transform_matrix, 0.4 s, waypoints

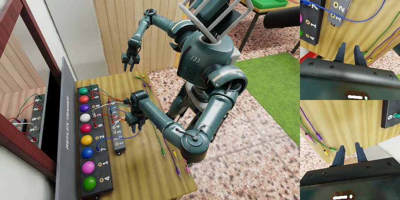R 378 -300 172, 23 -11 -97, 97 -5 24, 30. L 433 169 173, 12 12 -99, -96 -26 -15, 25. Base. Camera 511 611 930, -20 -61 -76, -96 29 2
right matrix: 0.070 0.970 0.231 0.378 0.993 -0.046 -0.107 -0.300 -0.094 0.237 -0.967 0.172; gripper: 0.030
left matrix: 0.269 -0.956 0.121 0.433 -0.960 -0.255 0.117 0.169 -0.081 -0.148 -0.986 0.173; gripper: 0.025
base: 0.000 0.000 0.000

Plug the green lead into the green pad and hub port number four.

right matrix: -0.137 0.962 0.237 0.315 0.870 0.231 -0.436 -0.359 -0.474 0.146 -0.868 0.118
left matrix: 0.109 -0.993 0.046 0.336 -0.876 -0.074 0.476 0.230 -0.469 -0.092 -0.878 0.128
